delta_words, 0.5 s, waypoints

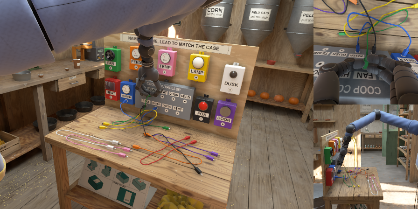R -9 376 1074, 11 95 29, -93 -1 38, 4, tips 0 -14 160, 15 12 160, -15 14 162. Base. Camera 542, 3 37 93, 100 -8 0

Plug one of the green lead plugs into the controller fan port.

R left 1 up 1 near 1 tipaway 0 open 34t500483499i500518501m500519498 B500500500
